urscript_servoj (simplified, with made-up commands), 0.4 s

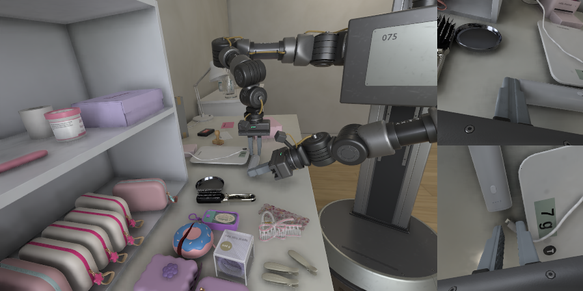R joints 104 63 -121 131 -72 -7 129, 363 -392 26, -1 0 -100, 44 -90 0, 18. L joints 73 -14 -113 73 0 -23 -92, 497 -319 24, 34 -84 -42, -93 -37 0, 0. Torso joints 553. Camera 995 17 368, -67 -64 -38, -65 75 -10
right: servoj([1.8182, 1.1052, -2.1120, 2.2938, -1.2629, -0.1172, 2.2577])
right: rq_move(214)
left: servoj([1.2680, -0.2415, -1.9697, 1.2786, -0.0050, -0.3984, -1.6023])
left: rq_move(255)
set_torso([0.553])

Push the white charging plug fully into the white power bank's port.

right: servoj([1.8318, 1.0918, -2.0980, 2.2950, -1.2766, -0.0972, 1.9836])
left: servoj([1.2676, -0.2421, -1.9699, 1.2776, -0.0051, -0.3981, -1.6024])
